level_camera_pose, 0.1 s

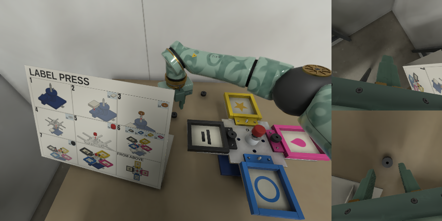R 33 433 391, 1 100 0, 95 -1 32, 46. L -503 306 168, -28 90 32, 75 -1 67, 0. Base. Head 4 49. Camera 494, 0 76 65, 100 0 0
R508608348501600500595499532046 L374577292472590532575499567000 B500500500 E500500

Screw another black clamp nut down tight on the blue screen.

R508615348501600501596499527046
